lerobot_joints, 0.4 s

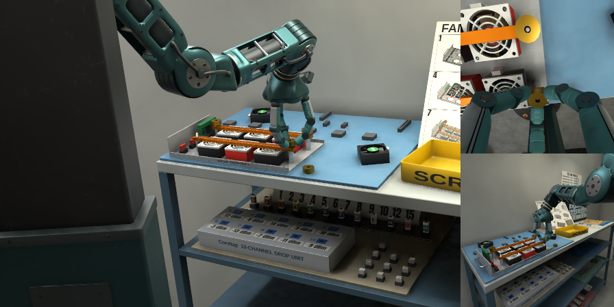R joints 50 27 72 38 -87 107, 432 -313 949, -1 0 -100, -91 -42 1, 20, tips 0 -18 152, 16 9 152, -16 9 152. Torso joints 833. Base. Camera -955 -338 1444, 93 11 -35, 8 -99 -11
{"j1.pos": 49.7, "j2.pos": 26.6, "j3.pos": 71.5, "j4.pos": 37.9, "j5.pos": -86.8, "j6.pos": 106.9, "grip.pos": 14, "thumb_x.pos": 0.0, "thumb_y.pos": -18.3, "thumb_z.pos": 151.8, "index_x.pos": 16.0, "index_y.pos": 9.2, "index_z.pos": 152.0, "middle_x.pos": -15.7, "middle_y.pos": 9.1, "middle_z.pos": 152.0, "t1.pos": 833.1, "forward.pos": 0.0, "left.pos": 0.0, "turn_left.pos": 0.0}

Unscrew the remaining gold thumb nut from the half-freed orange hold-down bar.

{"j1.pos": 48.2, "j2.pos": 42.4, "j3.pos": 42.4, "j4.pos": 31.4, "j5.pos": -109.8, "j6.pos": 54.3, "grip.pos": 3, "thumb_x.pos": 0.0, "thumb_y.pos": -6.7, "thumb_z.pos": 146.3, "index_x.pos": 1.7, "index_y.pos": 0.1, "index_z.pos": 143.7, "middle_x.pos": -1.2, "middle_y.pos": 0.1, "middle_z.pos": 143.4, "t1.pos": 833.1, "forward.pos": 0.0, "left.pos": 0.0, "turn_left.pos": 0.0}
